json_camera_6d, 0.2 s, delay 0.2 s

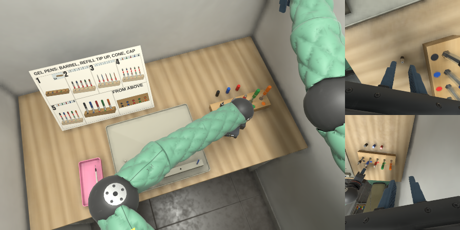R 384 -367 850, 19 58 79, 78 -58 23, 30. L 231 62 1054, 0 37 93, 22 -91 36, 28. Base. Camera 1068, 0 -37 -93
{"right": {"position": [0.384, -0.367, 0.850], "rotation": [-0.596, -0.575, 0.561, 0.780, -0.580, 0.235], "gripper": 0.030}, "left": {"position": [0.231, 0.062, 1.054], "rotation": [-0.975, -0.205, 0.084, 0.221, -0.907, 0.359], "gripper": 0.028}, "base": [0.000, 0.000, 0.000]}

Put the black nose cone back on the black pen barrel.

{"right": {"position": [0.384, -0.367, 0.850], "rotation": [-0.596, -0.575, 0.561, 0.780, -0.579, 0.235], "gripper": 0.030}, "left": {"position": [0.232, 0.075, 1.087], "rotation": [-0.975, -0.205, 0.084, 0.221, -0.907, 0.359], "gripper": 0.028}, "base": [0.000, 0.000, 0.000]}
